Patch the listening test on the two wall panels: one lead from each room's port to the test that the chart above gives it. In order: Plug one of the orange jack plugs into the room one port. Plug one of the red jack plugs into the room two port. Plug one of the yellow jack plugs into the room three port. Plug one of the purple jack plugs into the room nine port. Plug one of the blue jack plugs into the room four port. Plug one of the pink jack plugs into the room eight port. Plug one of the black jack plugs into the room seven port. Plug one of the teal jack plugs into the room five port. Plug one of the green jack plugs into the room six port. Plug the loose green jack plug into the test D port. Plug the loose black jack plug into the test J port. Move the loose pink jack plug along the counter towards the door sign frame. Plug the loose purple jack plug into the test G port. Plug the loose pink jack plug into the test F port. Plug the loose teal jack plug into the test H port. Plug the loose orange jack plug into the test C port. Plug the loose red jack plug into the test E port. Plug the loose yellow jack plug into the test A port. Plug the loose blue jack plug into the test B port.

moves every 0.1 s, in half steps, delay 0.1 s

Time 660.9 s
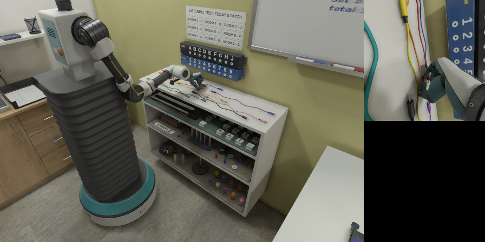C535 R527672581560580498517490598009t517530607i518564608m506543574r490541563l478540558e432639512

Rt501500500l501500501
Rt500501500r500499501
Rr500499501
hold
hold
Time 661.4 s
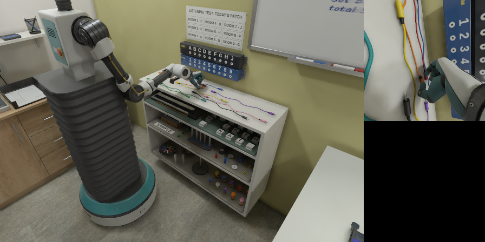C535 R527670581560580498517490598009t517530607i518564608m506543574r490540566l479539560e432639512

R498496502500508500500
R500496502498516502500
R500496502495522503500
R500496502495524503500
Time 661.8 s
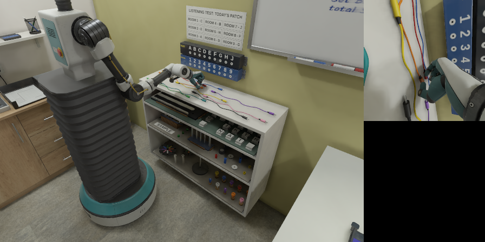C535 R527670581559580492524492597009t517530607i518564608m506543574r490540566l479539560e432639514

R500498502498522502500
R500500500498518502500
R498506500
R498508500
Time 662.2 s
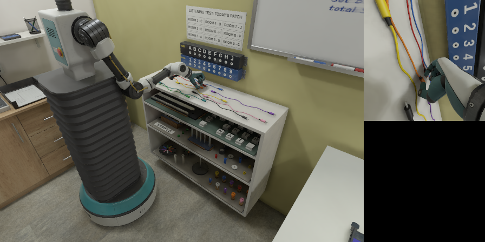C535 R528670581556581482538494592009t517530607i518564608m506543574r490540566l479539560e430638519

R498510500
R498504500
hold
Rt501504500i501495500
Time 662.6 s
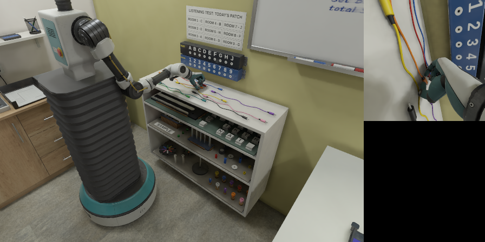C535 R528672581556581482538494592008t517530606i518564608m506543574r490540566l479539560e430638520

R498500500
Rt501504500i501495500
Ri500495500
Rt500502500i500495500
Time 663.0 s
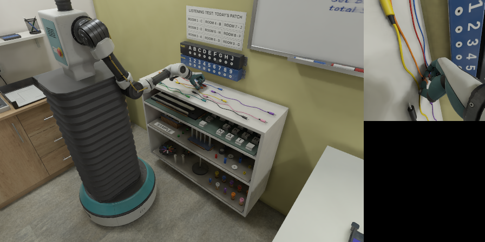C535 R527672581556581482538494592002t517534606i519559608m506543574r490540566l479539560e430638520

Rt501499499i500498499
Rt501504498i501495497m500500498r500500498l500500498
Rt501508496i501492495m500500497r500500497
Rt501509496i501491495m500500497r500500497l500500497
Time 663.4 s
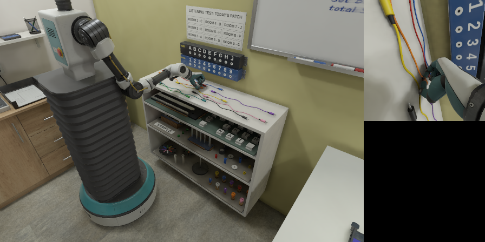C535 R528672581556581482538494592001t517534606i519557608m506543573r490540565l479539558e430638520

Rt501509496i502491495m500500497r500500497
Rm500500497r500500497l501501498
Rm500500497r500500497l501501498
Rm500500497r500500497l500501498
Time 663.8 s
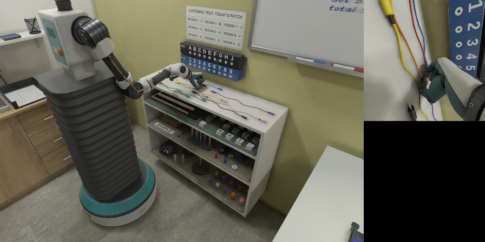C535 R528672581556581482538494592001t517534606i519557608m506543569r490540561l479540556e430638520

R496498501t502511495i502489494m500500497l500500498
R494480503498498500500t502517490i503483489m500500497r500501498l500500498
R491462509498492500500t502519489i502482488l500501498
R485452520496480501500t502518490m500501498r500501498
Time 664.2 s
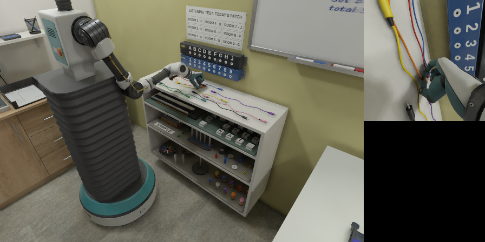C535 R527670581556581482537495593000t517535606i520557608m507543565r490540558l479541553e430638520

R476456529494468503500t503513493i502486491m500501498l500501498
R467456536494458501500t503509496i501490494m500501498r499501498
R463458535494454501500t504510495i502489493m500501499
R461458535494452501500r500502499
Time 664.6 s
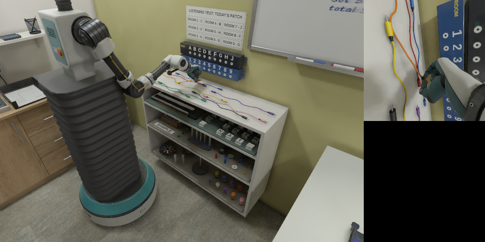C535 R522661588558581493513499599001t517534607i518557609m507545562r490541556l478542551e431637521

R459462535494450501500t502513493i503487492r500502500
R459468535494450501500t502515491i503486491
R461470533496450499500t502517490i504484490
R463472533498452500500t502519488i504483488
